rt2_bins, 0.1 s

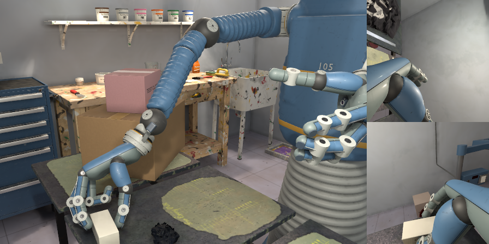R 1000 -100 37, 31 48 -82, 84 -55 0, 57, tips 26 25 198, 42 103 200, 11 114 200, -19 64 107. L 728 261 389, 87 -49 8, -48 -78 40, 154, tips 26 17 196, 37 -167 198, 7 -168 200, -22 -169 194. Camera 1232 586 524, -57 -77 -30, -80 60 0

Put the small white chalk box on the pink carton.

0 128 128 128 128 128 128 164 128 128 128 128 127 128 128 128 128 128 128 128 128 128 128 128 128 128 0 128 128 128 128 128 128 128 128 128 128 128 128
